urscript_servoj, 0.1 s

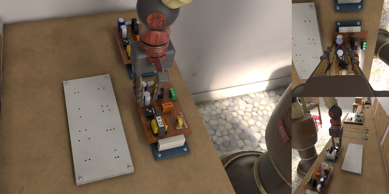R joints 10 22 38 89 -1 30 68, 571 -94 79, 0 -1 -100, -98 -22 0, 31. Torso joints 262. Camera 638 355 676, -8 -59 -80, -100 5 7
servoj([0.1700, 0.3806, 0.6706, 1.5605, -0.0127, 0.5193, 1.1925])
rq_move(196)
set_torso([0.262])

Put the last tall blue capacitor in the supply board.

servoj([0.1698, 0.3614, 0.6634, 1.5698, -0.0122, 0.5360, 1.1921])
